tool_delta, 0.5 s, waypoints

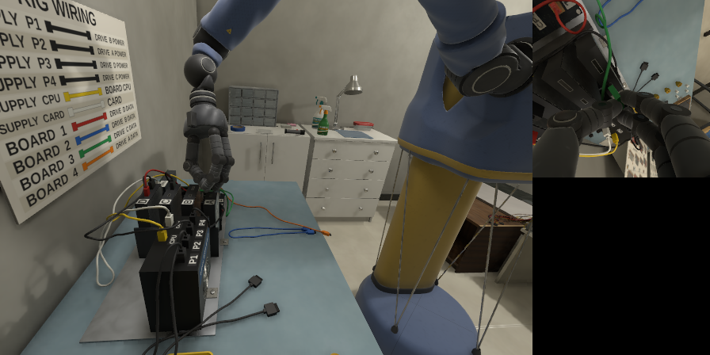R -113 240 487, 15 86 -48, 87 -35 -35, 0, tips 0 -10 176, 15 7 178, -15 5 177. Base. Camera 1231, 3 41 91, 100 -7 0

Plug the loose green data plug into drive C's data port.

R501500499510509503500t500506498i500495498m500496499 B500500500
